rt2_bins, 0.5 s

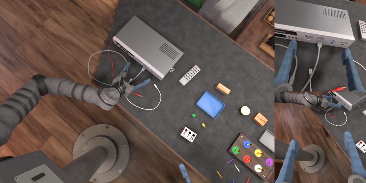R 353 -258 333, 22 72 -66, 92 -38 -11, 124. L 632 98 74, 84 1 -54, 1 -100 0, 124. Camera 427 -65 947, 14 11 -98, 65 -76 1

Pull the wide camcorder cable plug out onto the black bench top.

0 128 128 128 128 128 128 0 153 128 114 128 128 128 82
